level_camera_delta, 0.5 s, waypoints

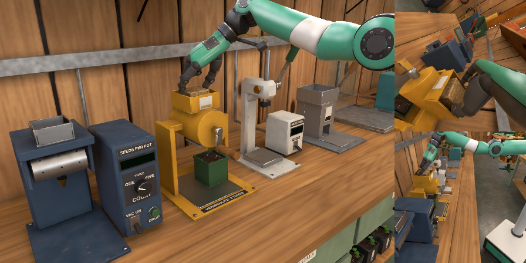R -14 192 909, -31 85 43, -81 0 -58, 45, tips 22 14 154, 22 103 155, 8 56 79. Camera 539, -1 35 94, 100 3 0

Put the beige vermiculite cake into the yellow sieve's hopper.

R501496500500500500516t501487499i500507499m500500500
